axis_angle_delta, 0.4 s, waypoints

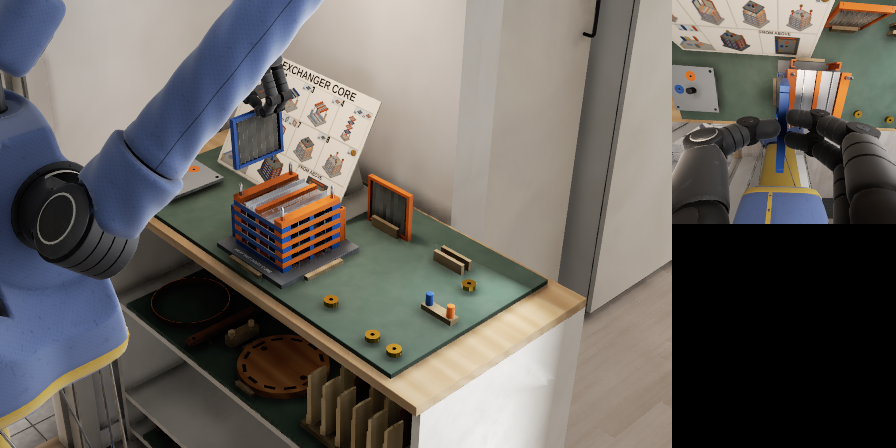R 629 25 309, 1 -2 -100, 0 -100 2, 5, tips 0 -16 159, 15 11 160, -15 11 160. Camera -580 -1558 1247, 57 64 -52, 75 -67 0

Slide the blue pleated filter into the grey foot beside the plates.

position: -0.4 0.9 -8.1; rotation: 0.90 0.43 -0.02 1.1; gripper: 0.0; thumb: 0.0 0.4 -0.3; index: 0.0 -0.3 -0.1; middle: 0.0 -0.3 -0.1
